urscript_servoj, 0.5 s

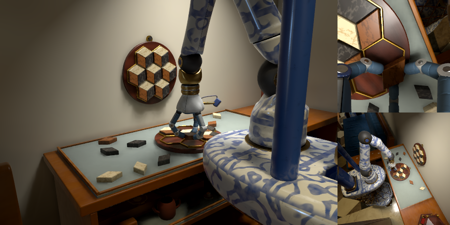R joints -42 19 -33 141 25 25 -132, 343 58 56, 0 0 -100, -50 87 0, 38, tips 0 -27 133, 23 13 133, -23 14 132. Torso joints 538. Base. Camera -343 622 374, 79 -55 -25, -58 -82 -3
servoj([-0.7358, 0.3340, -0.5776, 2.4587, 0.4370, 0.4375, -2.3077])
rq_move(187)
set_thumb([0.000, -0.027, 0.133])
set_index([0.023, 0.013, 0.133])
set_middle([-0.023, 0.014, 0.132])
set_torso([0.538])
set_base([0.000, 0.000, 0.0000])

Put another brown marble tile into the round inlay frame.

servoj([-0.6764, 0.4062, -0.5059, 2.4543, 0.4975, 0.3780, -2.3543])
rq_move(213)
set_thumb([0.000, -0.023, 0.131])
set_index([0.019, 0.010, 0.130])
set_middle([-0.020, 0.010, 0.130])
set_base([0.000, 0.000, 0.0002])
